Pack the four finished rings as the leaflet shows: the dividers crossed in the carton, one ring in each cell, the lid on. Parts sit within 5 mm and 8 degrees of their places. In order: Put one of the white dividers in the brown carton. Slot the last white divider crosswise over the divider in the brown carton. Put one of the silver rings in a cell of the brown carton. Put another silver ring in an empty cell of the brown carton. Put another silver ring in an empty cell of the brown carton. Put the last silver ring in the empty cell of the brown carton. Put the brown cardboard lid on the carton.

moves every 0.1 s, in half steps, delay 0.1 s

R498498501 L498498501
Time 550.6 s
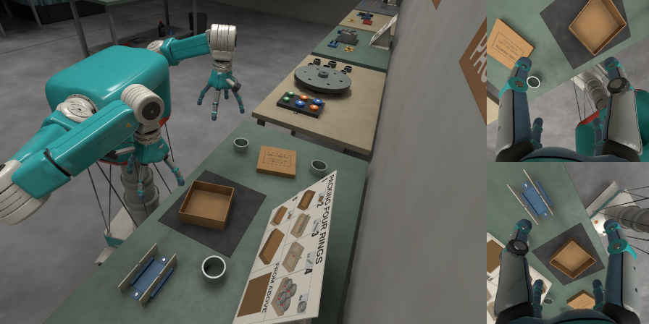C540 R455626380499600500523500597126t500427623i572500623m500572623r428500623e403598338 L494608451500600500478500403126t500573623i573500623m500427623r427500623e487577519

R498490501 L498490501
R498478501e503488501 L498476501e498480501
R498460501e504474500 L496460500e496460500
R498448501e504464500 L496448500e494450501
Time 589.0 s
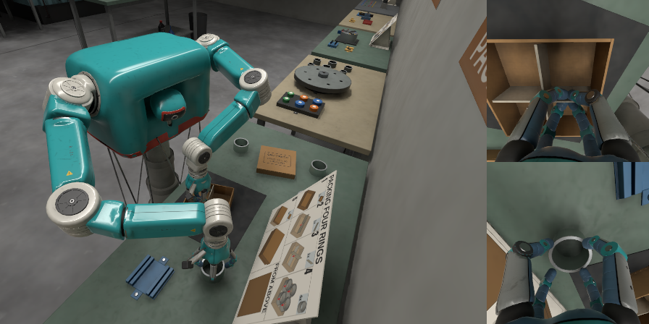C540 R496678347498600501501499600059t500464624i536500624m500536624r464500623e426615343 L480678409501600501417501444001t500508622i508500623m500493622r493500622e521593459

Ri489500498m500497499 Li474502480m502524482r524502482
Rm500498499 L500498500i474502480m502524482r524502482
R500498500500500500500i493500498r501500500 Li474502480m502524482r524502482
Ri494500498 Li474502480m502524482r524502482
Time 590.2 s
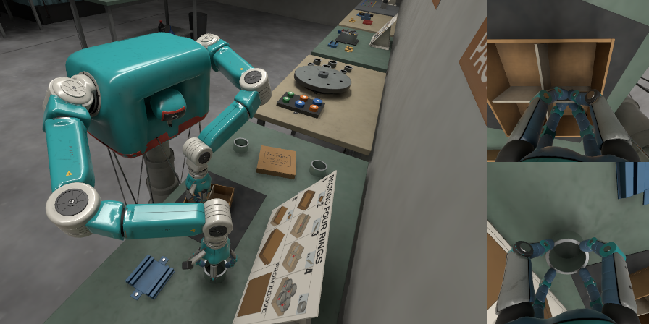C540 R497678347499600501501499600058t500464623i532500622m500536623r464500623e426615343 L480678409501600501417501444001t500508622i508500623m500493622r493500622e521593459

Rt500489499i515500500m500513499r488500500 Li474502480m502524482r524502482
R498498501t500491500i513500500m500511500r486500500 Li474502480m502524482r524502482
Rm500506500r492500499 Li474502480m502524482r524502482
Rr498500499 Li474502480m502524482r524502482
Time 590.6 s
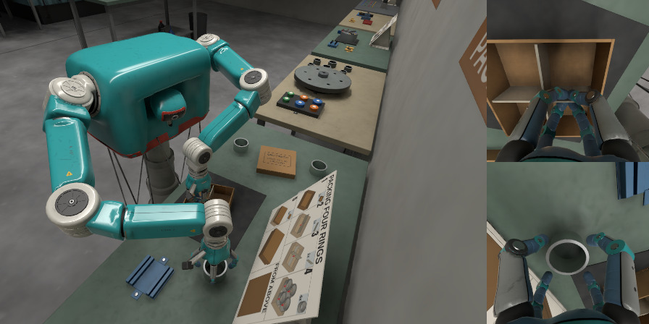C540 R496678347498600501501500600080t500453623i546500623m500547623r452500623e426615343 L480678409501600501417501444001t500508622i508500623m500493622r493500622e521593459

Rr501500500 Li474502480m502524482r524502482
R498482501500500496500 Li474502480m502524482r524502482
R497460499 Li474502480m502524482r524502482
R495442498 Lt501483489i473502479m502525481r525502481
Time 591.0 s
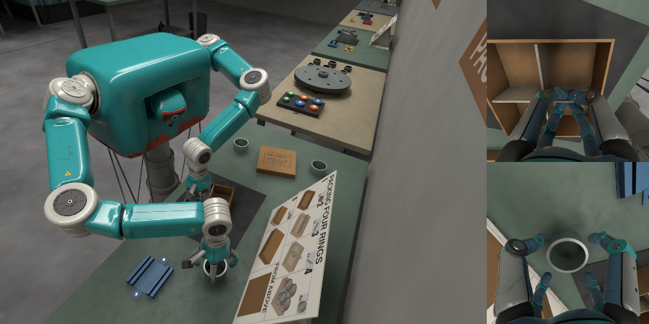C540 R496674347500600500501500600081t500453623i547500623m500547623r453500623e425614342 L480678409501600501417501444001t500508622i508500623m500493622r493500622e521593459

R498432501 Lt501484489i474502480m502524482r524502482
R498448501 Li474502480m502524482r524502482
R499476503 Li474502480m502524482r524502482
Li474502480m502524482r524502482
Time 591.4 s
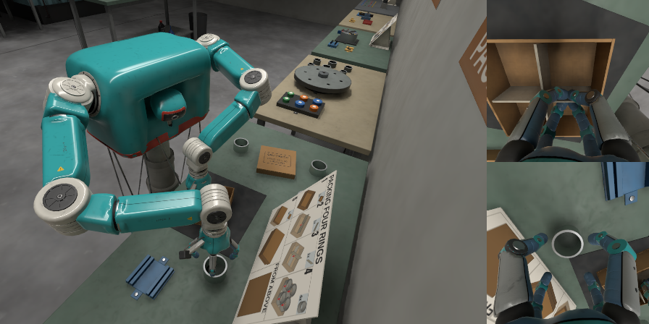C540 R496665347500600500501500600081t500453623i547500623m500547623r453500623e424609340 L481678409501600501417501444001t500508622i508500623m500493622r493500622e521593459

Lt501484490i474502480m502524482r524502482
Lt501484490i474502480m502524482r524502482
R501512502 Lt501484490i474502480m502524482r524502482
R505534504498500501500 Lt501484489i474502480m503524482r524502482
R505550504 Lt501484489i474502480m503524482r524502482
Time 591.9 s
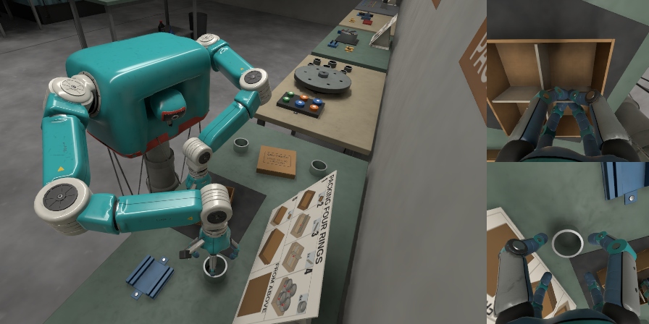C540 R496667347500600500501500600081t500453623i547500623m500547623r453500623e425611341 L481678409501600501417501444002t500508622i508500623m500493622r493500622e521593459

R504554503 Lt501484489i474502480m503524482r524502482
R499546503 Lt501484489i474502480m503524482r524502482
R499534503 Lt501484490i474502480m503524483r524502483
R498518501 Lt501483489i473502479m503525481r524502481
